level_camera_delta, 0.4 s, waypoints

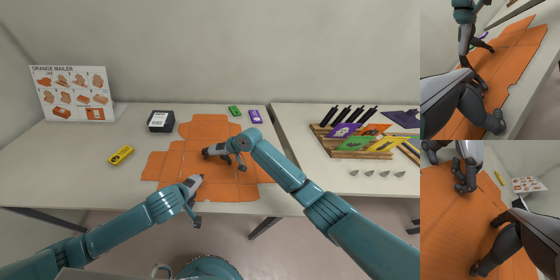R 30 524 368, 3 98 19, -96 -2 29, 96, tips 14 -12 122, 19 101 125, 4 105 125. L -53 539 223, 3 100 6, -36 6 -93, 35, tips 20 -11 108, 16 -78 107, 6 -44 74. Base. Head 5 47. Camera 539, 0 73 69, 100 0 0

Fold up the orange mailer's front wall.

R503520496497498498489t505505501i505487503m500500500 L499495511508500498485t495493498m500500500 B500500500
